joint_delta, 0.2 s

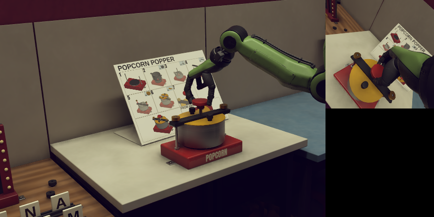R joints 7 7 113 -82 11, 508 -204 179, 3 -1 -100, 99 -17 3, 44, tips 14 15 124, 23 74 125, 6 74 125, -10 44 56. Torso joints 892. Base. Camera 21 966 528, 45 -85 -28, -89 -45 -5

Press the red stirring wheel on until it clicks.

R498501498497500485t506549481i497474492m500476491r500500500 T499
